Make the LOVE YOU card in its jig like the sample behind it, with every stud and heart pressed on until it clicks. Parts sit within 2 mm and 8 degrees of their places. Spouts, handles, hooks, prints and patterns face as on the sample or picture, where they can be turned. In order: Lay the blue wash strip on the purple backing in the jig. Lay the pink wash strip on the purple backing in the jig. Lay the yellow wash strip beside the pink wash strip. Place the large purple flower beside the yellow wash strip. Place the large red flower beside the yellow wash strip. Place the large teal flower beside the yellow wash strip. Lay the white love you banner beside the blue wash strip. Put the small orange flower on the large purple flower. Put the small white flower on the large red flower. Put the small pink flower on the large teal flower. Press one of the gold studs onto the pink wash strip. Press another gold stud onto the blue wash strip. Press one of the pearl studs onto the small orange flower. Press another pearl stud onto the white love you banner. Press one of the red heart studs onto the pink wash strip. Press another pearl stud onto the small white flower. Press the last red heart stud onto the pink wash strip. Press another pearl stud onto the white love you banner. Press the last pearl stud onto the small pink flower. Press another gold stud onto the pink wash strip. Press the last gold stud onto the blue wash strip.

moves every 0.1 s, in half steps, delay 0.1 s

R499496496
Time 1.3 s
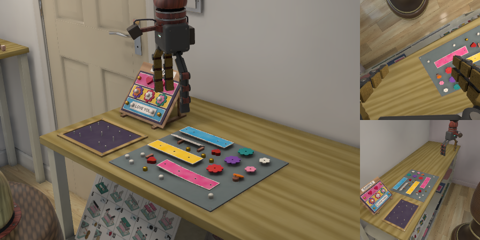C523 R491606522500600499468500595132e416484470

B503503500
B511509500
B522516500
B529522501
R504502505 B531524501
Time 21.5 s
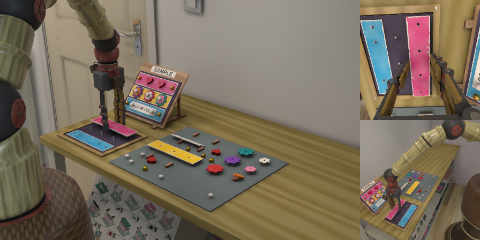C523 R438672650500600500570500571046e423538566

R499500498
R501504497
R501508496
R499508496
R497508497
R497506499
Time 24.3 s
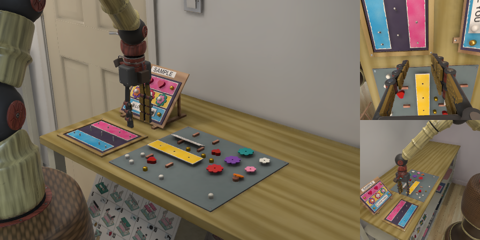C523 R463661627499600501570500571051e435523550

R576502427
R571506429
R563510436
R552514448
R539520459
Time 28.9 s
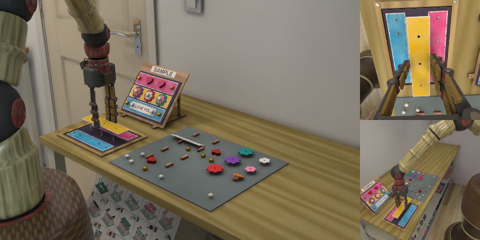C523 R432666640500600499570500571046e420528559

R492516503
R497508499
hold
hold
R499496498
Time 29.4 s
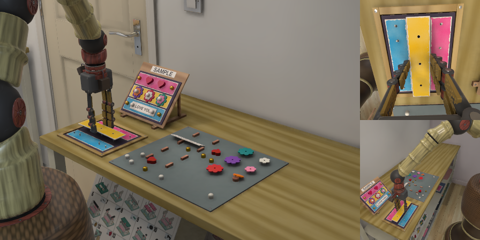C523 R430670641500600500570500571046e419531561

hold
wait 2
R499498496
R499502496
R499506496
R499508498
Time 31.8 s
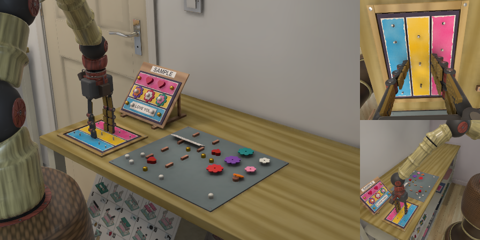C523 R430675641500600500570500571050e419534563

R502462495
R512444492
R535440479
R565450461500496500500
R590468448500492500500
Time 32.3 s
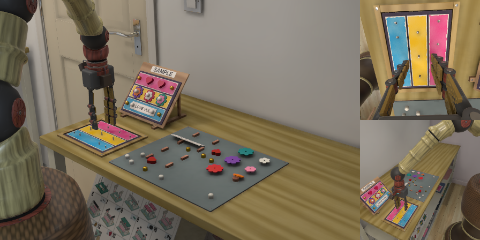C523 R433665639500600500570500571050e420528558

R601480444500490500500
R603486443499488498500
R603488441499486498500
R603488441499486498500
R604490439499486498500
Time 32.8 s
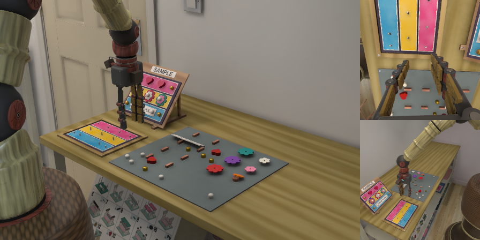C523 R460660625500600501562500578050e435520548

R604492441499486498500
R604494441499484498500
R603498441499484498500
R603498441499484498500
R603500441499486498500
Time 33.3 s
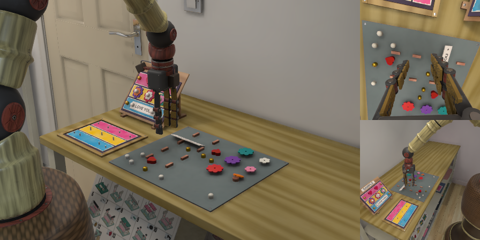C523 R485659611500600501552500585050e446520542

R603502441499486498500
R603504441499486498500
R601506444499486498500
R594508447499486498500
R584512450499488498500
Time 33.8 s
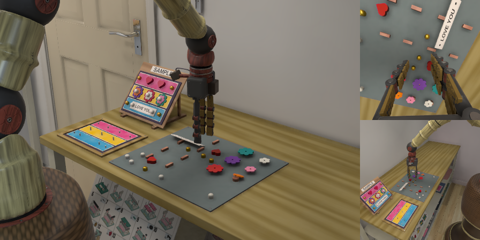C523 R512661597499600501541500591050e460522535

R572512458499490498500
R556518466499492498500
R539518478499494498500
R521520487
R510514492
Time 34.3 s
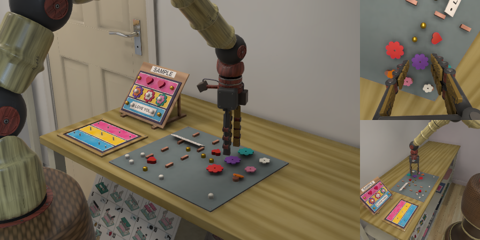C523 R529666587499600500533500594050e470528532

R501510496
R499502496
hold
hold
R499506498
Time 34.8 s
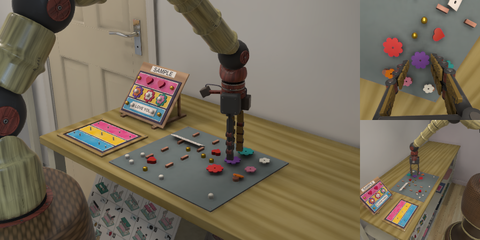C523 R530669587500600500533500595050e471530532

R497516499
R497520499
R499516498
R499508498
hold
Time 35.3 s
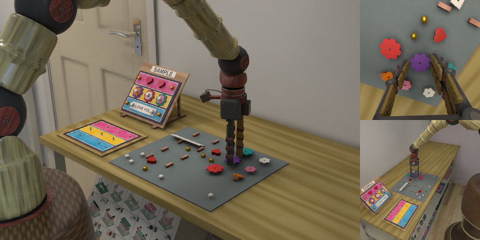C523 R530674587500600500533500595050e473533533

hold
R499496498500500500492
Re508504510
hold
hold
R497496497
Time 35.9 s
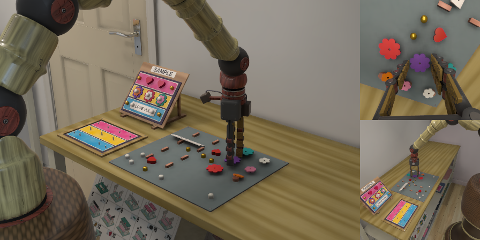C523 R530674587500600500533500595050e473533534

hold
R497494497
R499486496
R497474499
R492456503
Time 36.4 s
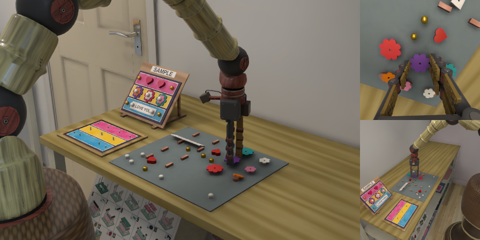C523 R530673587500600500533500595043e473532533

R482446508
R455450522
R426462538
R408476551500500500500
R403482555
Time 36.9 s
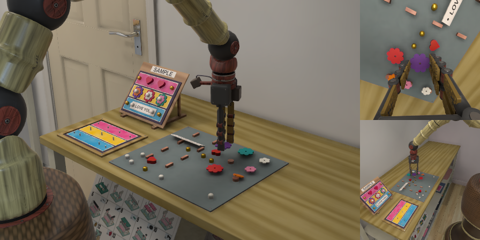C523 R520662593500600500533500595043e463523535

R402488553
R402488553501502502500
R402490553
R403488555
R402492553501502502500
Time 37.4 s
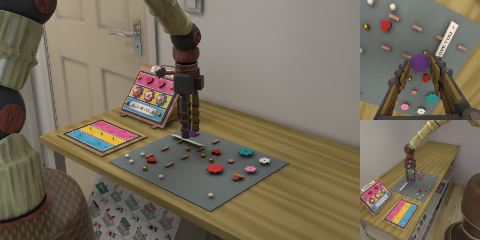C523 R497660606501600500534500594043e452521540

R402492553
R402494553
R402494553501502502500
R400498553
R403500555502502499500
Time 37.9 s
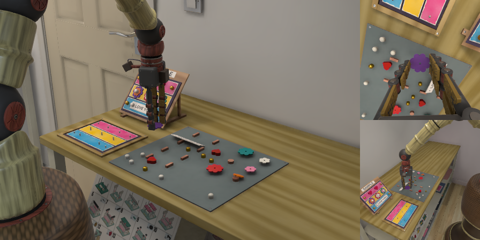C523 R472659621500600500535500594043e439520547

R403502555
R402502553503502501500
R402502553
R404504552501502502500
R406504553
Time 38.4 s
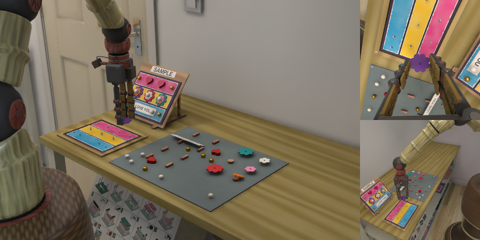C523 R447660635501600500536500593043e427524555

R409508548
R416510544
R426514538503502501500
R445518530
R460522520
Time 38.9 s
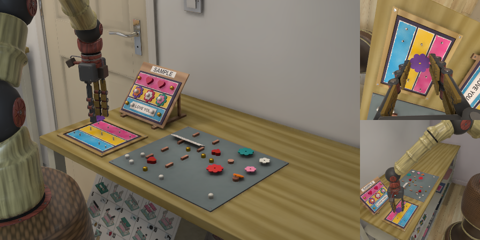C523 R423664649501600500538500593043e414533564

R476522510
R486520503
R494512502
R497506499
R499500498500500500500
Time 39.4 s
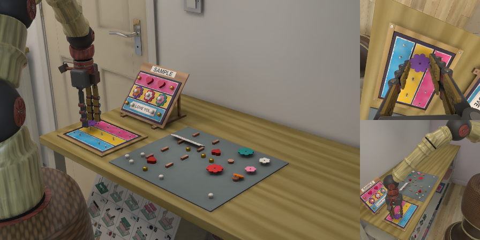C523 R419669651500600500538500593043e413536566

hold
R499496498
hold
R499498496
R501500496
R501504496
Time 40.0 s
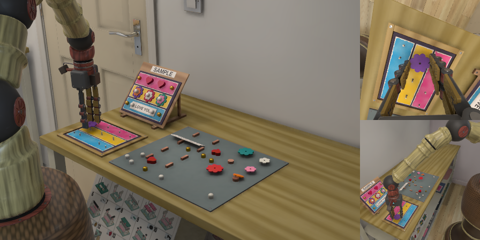C523 R419670652500600500538500593043e413537566

R501506496
R499508498
R499506498
R499508496
R499508496
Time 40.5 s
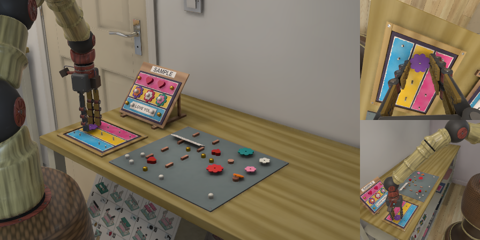C523 R419673651500600500538500593043e413539567

R499508496
hold
R499498498
hold
hold
R499496498500500500505
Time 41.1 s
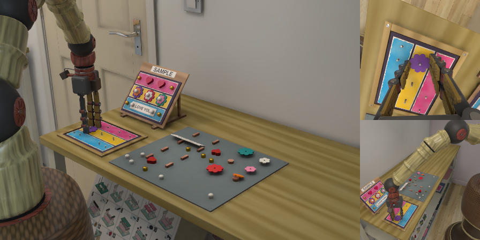C523 R419675651500600500538500593043e413540568

hold
hold
R499496496
hold
hold
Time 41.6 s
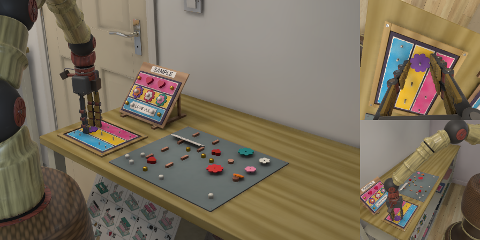C523 R419675651500600500538500593048e413540568

R499490498
R499480496
R502462495500500500504
R509444489
R528440476
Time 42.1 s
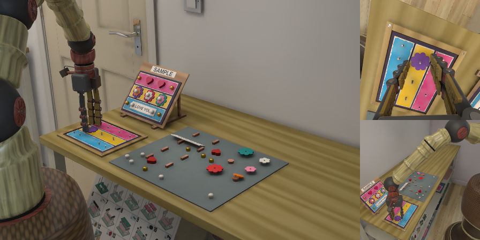C523 R419672651500600500538500593048e413538567

R556450453
R579468435
R589478427
R590486424
R589488427
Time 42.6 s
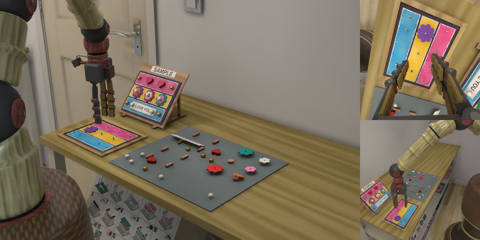C523 R434661639500600500538500593052e421526557

R589488427499500498500
R590490424
R590490424
R591492426
R591494426
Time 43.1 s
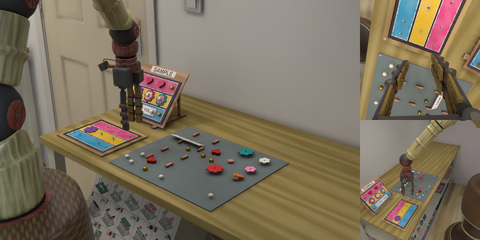C523 R458659621500600501538499593052e432518546

R593496426
R593498426
R590502424
R590504424
R591504426
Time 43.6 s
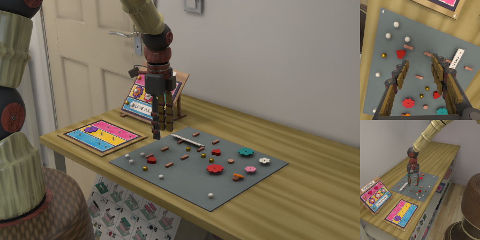C523 R484660600499600500538500593052e447515535

R589504427
R587506428
R582508432
R576510438
R563514449
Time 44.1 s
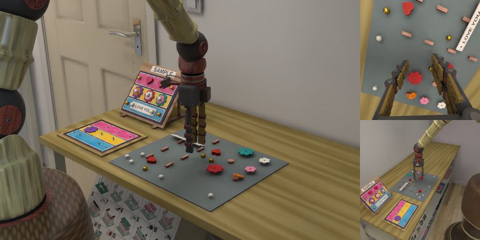C523 R505662584499600501538500593052e457516529

R550518460
R533520472
R517520481
R508514491
R502510495
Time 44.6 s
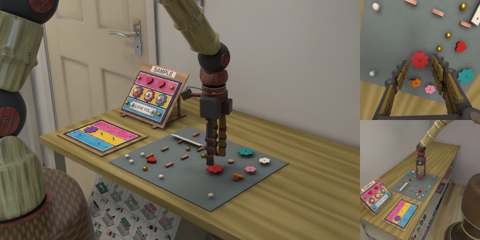C523 R516667575499600500538500593052e464520526

hold
hold
hold
hold
R497506499
R497516499
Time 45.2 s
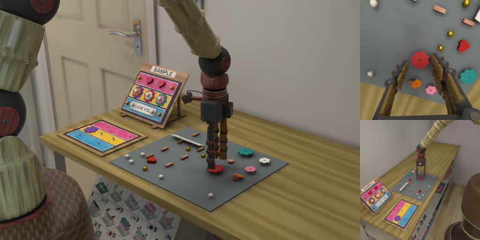C523 R517669575500600500538500593052e465521526

R497520499
R499516498
R499508496
hold
hold
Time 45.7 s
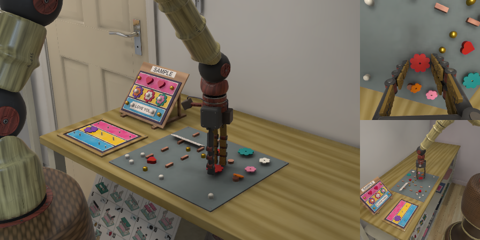C523 R517674575500600500538500593052e466524528

R497496499500500500490
hold
hold
hold
hold
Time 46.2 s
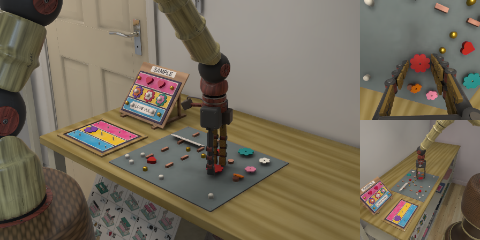C523 R517674575500600500538500593051e466524528

hold
R499494496
R499486496
R497474499
R491456505
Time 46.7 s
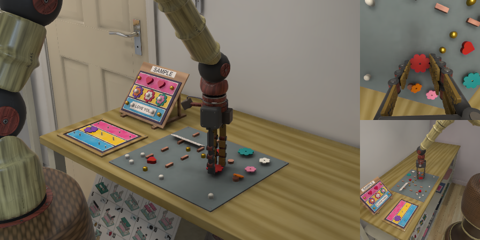C523 R517673575500600500538500593043e466523527

R481446513
R455450530
R428464548
R412476564
R409482567
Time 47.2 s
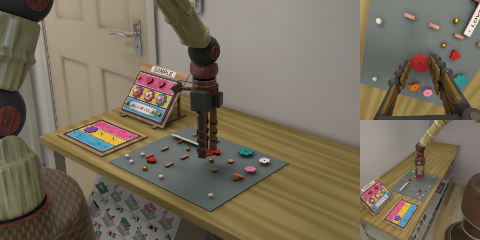C523 R506662583500600500538500593043e456516529

R409488567
R408488565
R406490566
R407492568
R407494568
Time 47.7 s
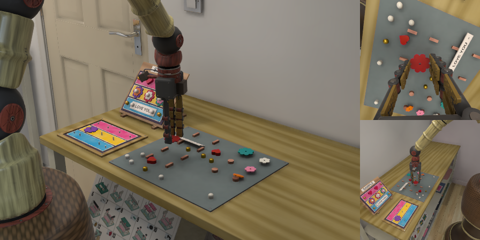C523 R485660599501600499538500593043e446515536

R407496568
R406498566
R406500566
R409502567
R409504567
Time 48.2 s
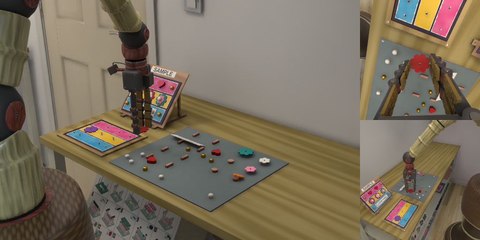C523 R459660619501600499538500593043e431519547

R410506565
R414506563
R420510555
R430514547
R445518538
